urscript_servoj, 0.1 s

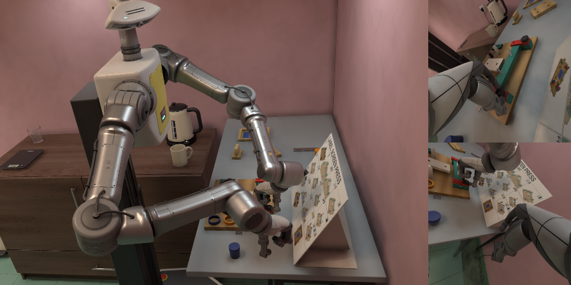R joints -9 70 -7 121 75 -51 -18, 465 -442 151, 0 0 -100, 74 67 0, 17, tips 16 27 122, 17 75 123, 7 47 80, -11 43 71. L joints 76 -11 -93 53 100 -100 -148, 479 -133 59, 0 0 -100, 68 -73 0, 10, tips 17 -34 123, 18 -71 125, 7 -48 68, -11 -46 60. Torso joints 909. Base. Camera 399 -1259 922, -7 89 -45, 99 3 -11
servoj([-0.1647, 1.2155, -0.1144, 2.1137, 1.3067, -0.8984, -0.3094]) # right
rq_move(213) # right
set_thumb([0.016, 0.027, 0.122]) # right
set_index([0.017, 0.075, 0.123]) # right
set_middle([0.007, 0.047, 0.080]) # right
set_ring([-0.011, 0.043, 0.071]) # right
servoj([1.3191, -0.1927, -1.6261, 0.9235, 1.7510, -1.7380, -2.5754]) # left
rq_move(231) # left
set_thumb([0.017, -0.034, 0.123]) # left
set_index([0.018, -0.071, 0.125]) # left
set_middle([0.007, -0.048, 0.068]) # left
set_ring([-0.011, -0.046, 0.060]) # left
set_torso([0.909])
set_base([0.000, 0.000, 0.0000])

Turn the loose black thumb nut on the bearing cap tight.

servoj([-0.1638, 1.2145, -0.1162, 2.1146, 1.3034, -0.8988, -0.3073]) # right
set_thumb([0.016, 0.028, 0.122]) # right
servoj([1.3027, -0.1169, -1.5541, 0.9437, 1.8620, -1.6443, -2.2828]) # left
rq_move(232) # left
set_thumb([0.017, -0.033, 0.122]) # left
set_index([0.018, -0.071, 0.124]) # left
set_base([0.000, 0.000, 0.0001])
